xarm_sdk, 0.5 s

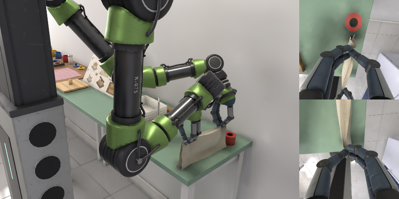R 373 -144 115, 0 0 -100, 1 -100 0, 0, tips 0 -10 145, 12 3 146, -12 4 147. L 573 -144 116, 0 0 -100, 0 -100 0, 0, tips 0 8 146, 12 -4 147, -12 -3 147. Base. Camera -292 -703 631, 60 70 -39, 76 -65 1
right.set_servo_cartesian([372.6, -144.3, 115.2, 179.9, 0.2, 0.4])
right.set_gripper_position(0)
right.move_thumb(0.0, -9.7, 145.2)
right.move_index(11.5, 3.3, 146.5)
right.move_middle(-11.5, 4.3, 147.0)
left.set_servo_cartesian([573.0, -144.2, 115.9, 179.8, 0.0, 0.1])
left.set_gripper_position(0)
left.move_thumb(0.0, 8.1, 146.0)
left.move_index(11.5, -4.0, 146.7)
left.move_middle(-11.5, -3.3, 147.4)
base.move(0.0, 0.0, 0.0)

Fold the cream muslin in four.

right.set_servo_cartesian([372.3, -48.9, 58.4, 180.0, 0.0, 0.4])
right.move_thumb(0.0, 3.9, 139.0)
right.move_index(11.5, -6.9, 141.6)
right.move_middle(-11.5, -6.9, 142.1)
left.set_servo_cartesian([573.8, -48.8, 59.1, 180.0, -0.4, 0.1])
left.move_thumb(0.0, -6.8, 139.3)
left.move_index(11.5, 5.5, 142.2)
left.move_middle(-11.5, 8.9, 141.5)
base.move(0.0, 0.1, 0.0)
